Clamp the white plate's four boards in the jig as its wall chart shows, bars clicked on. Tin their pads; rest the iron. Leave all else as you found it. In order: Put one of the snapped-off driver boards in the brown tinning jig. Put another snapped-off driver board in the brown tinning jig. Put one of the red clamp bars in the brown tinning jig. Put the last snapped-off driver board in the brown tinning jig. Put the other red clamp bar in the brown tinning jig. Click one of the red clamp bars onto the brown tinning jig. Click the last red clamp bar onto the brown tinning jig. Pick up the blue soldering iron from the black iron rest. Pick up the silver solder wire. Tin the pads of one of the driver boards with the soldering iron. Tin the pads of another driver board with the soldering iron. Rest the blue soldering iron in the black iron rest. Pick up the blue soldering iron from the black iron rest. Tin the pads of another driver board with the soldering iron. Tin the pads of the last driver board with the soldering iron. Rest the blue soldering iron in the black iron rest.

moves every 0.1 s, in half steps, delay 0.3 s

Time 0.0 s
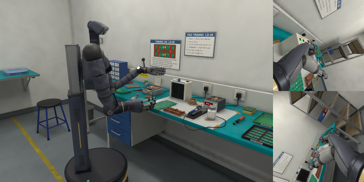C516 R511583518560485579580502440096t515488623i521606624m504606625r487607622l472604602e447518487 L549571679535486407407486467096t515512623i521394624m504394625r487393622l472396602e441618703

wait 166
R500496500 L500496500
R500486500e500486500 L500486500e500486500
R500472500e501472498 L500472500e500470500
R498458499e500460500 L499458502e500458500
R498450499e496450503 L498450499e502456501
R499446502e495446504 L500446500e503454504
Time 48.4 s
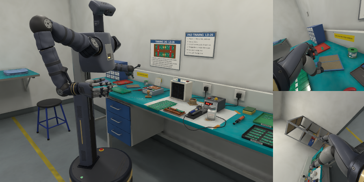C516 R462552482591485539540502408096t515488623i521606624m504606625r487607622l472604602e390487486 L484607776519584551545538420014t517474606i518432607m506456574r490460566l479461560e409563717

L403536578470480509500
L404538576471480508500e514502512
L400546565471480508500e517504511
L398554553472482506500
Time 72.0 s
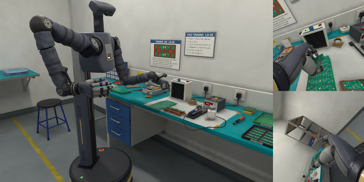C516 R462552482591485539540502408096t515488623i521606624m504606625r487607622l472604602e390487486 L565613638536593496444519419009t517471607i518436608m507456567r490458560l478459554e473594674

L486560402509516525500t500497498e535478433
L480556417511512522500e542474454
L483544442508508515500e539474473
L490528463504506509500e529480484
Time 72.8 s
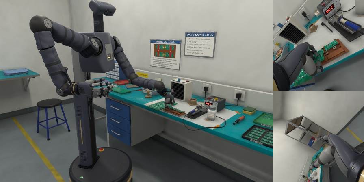C516 R462552482591485539540502408096t515488623i521606624m504606625r487607622l472604602e390487486 L562633602503600503426504433009t517471607i518436608m507456567r490458560l478459554e492585648

hold
hold
hold
hold
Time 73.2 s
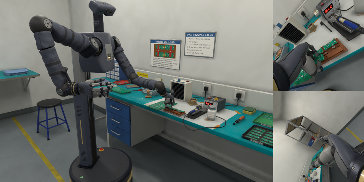C516 R462552482591485539540502408096t515488623i521606624m504606625r487607622l472604602e390487486 L562633602502600503426504433009t517471607i518436608m507456567r490458560l478459554e493585648

hold
L499502502
L499512502499500502500
L500520500495500504500e506496505
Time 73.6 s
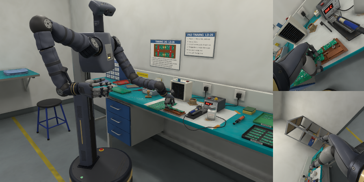C516 R462552482591485539540502408096t515488623i521606624m504606625r487607622l472604602e390487486 L562633602502600503426504433009t517471607i518436608m507456567r490458560l478459554e493585648

L500520500e511494508
L502516501e510496507
L500514500499500502500e505498503
L500510500
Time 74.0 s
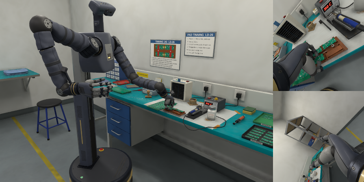C516 R462552482591485539540502408096t515488623i521606624m504606625r487607622l472604602e390487486 L562636602501600501426501433009t517471607i518436608m507456567r490458560l478459554e493585648

hold
L499504502
hold
hold
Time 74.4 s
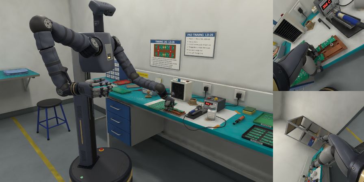C516 R462552482591485539540502408096t515488623i521606624m504606625r487607622l472604602e390487486 L562638602500600501426500433009t517471606i518436608m507456567r490458560l478459554e494584649

Lt500498499i500503499
Lt500499500i500501500
Lt500501500i500499500
Lt500503500i500498500
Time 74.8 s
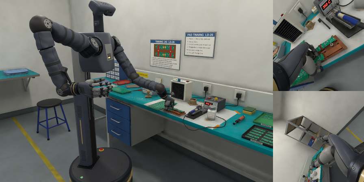C516 R462552482591485539540502408096t515488623i521606624m504606625r487607622l472604602e390487486 L562638602500600501426500433009t517471606i518436608m507456567r490458560l478459554e494584649

Lt500503500i500497500
hold
L500500500i500497500
L499484502
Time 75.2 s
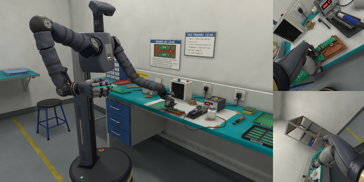C516 R462552482591485539540502408096t515488623i521606624m504606625r487607622l472604602e390487486 L562638602500600501426500433011t517472606i518436608m507456567r490458560l478459554e494584649

L501462507498500499500i499498501
L506446528496502491500i499499500m500500503r500500502l500500502
L508440549493504483500t499504500i499496500m500500505r500502503
L507432576492506473500t498512502i498488502m500500505r500502503
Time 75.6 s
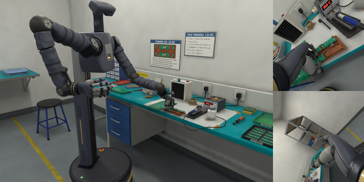C516 R462552482591485539540502408096t515488623i521606624m504606625r487607622l472604602e390487486 L562636602500600501426500433014t517474607i518432608m507456567r490458560l478459554e494584650

L504426595491508466500t497515510i498481514m500500504r500501503l500500502
L495434608496508460500t499515513r500499503e465506635
L484444616503508456500t499509510r500500502e457494642
L475454620507508456500t498504504r500500502l500501501e446484641
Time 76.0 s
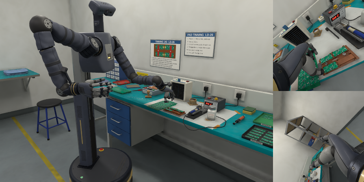C516 R462552482591485539540502408096t515488623i521606624m504606625r487607622l472604602e390487486 L564622614515599495424508435027t516482608i516423610m507456572r490460563l478459556e492587663

L473460621509508457500t498501501e441470638
L471464620511506461500t501501501e442456632
L468468621516506465500t502501500l501501502e444440624
L465474622519506472500e450428614
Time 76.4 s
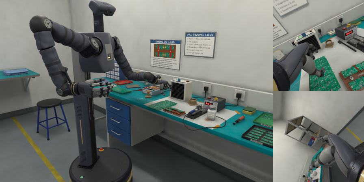C516 R462552482591485539540502408096t515488623i521606624m504606625r487607622l472604602e390487486 L562610639544590495427533440044t513493620i515412622m507457574r490460566l478460558e483586692

L464480621525504479500e457418604
L462486620528502485500e466410591
L461490617532500490500e473406576
L463492609531500492500e484410561
